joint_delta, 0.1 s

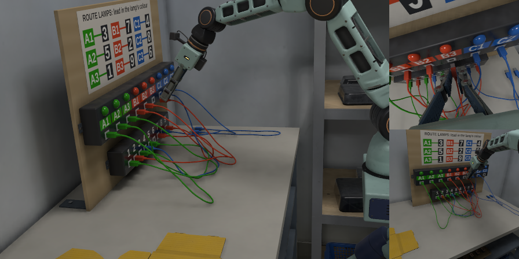R joints -12 24 -30 82 30 44 -31, 703 -73 220, 59 3 -81, 5 -100 0, 14. Torso joints 255. Base. Camera 145 1249 570, 32 -89 -32, -95 -31 -7

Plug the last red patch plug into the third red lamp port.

R501505501493501503502486 B500500500
